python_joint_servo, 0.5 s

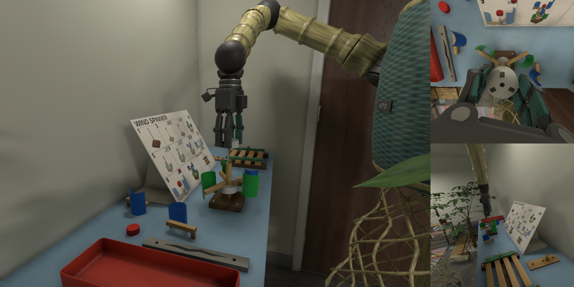R joints 122 20 55 114 -68 -58 -78, 623 38 208, 0 3 -100, -40 -92 -2, 56. Torso joints 697. Base. Camera 565 651 344, 16 -96 -23, -99 -16 0
arm.servo_j([2.127, 0.353, 0.966, 1.986, -1.189, -1.017, -1.363])
arm.gripper.move(0.056)
torso.move(0.697)
base.move(0.000, 0.000, 0.000)

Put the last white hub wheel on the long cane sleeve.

arm.servo_j([2.115, 0.344, 0.950, 1.987, -1.206, -0.997, -1.355])
arm.gripper.move(0.045)
